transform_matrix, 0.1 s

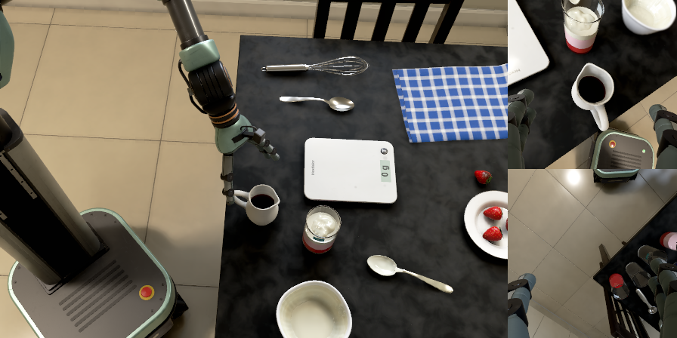R 657 -237 402, 0 0 -100, 0 100 0, 126, tips 0 -75 146, 12 74 147, -12 74 147. L 303 418 143, 52 -3 -85, 19 -97 15, 126, tips 0 75 145, 12 -74 147, -12 -74 147. Camera 699 64 1182, -34 31 -89, 67 74 0
right matrix: -1.000 0.000 -0.002 0.657 0.000 1.000 -0.002 -0.237 0.002 -0.002 -1.000 0.402; gripper: 0.126; thumb: 0.000 -0.075 0.146; index: 0.012 0.074 0.147; middle: -0.012 0.074 0.147
left matrix: 0.833 0.192 0.520 0.303 0.241 -0.970 -0.027 0.418 0.499 0.147 -0.854 0.143; gripper: 0.126; thumb: 0.000 0.075 0.145; index: 0.012 -0.074 0.147; middle: -0.012 -0.074 0.147

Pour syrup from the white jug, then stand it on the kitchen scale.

right matrix: -1.000 0.000 -0.001 0.656 0.000 1.000 -0.001 -0.237 0.001 -0.001 -1.000 0.403
left matrix: 0.833 0.192 0.519 0.303 0.240 -0.970 -0.027 0.418 0.498 0.147 -0.855 0.142; thumb: 0.000 0.071 0.145; index: 0.012 -0.070 0.147; middle: -0.012 -0.070 0.147
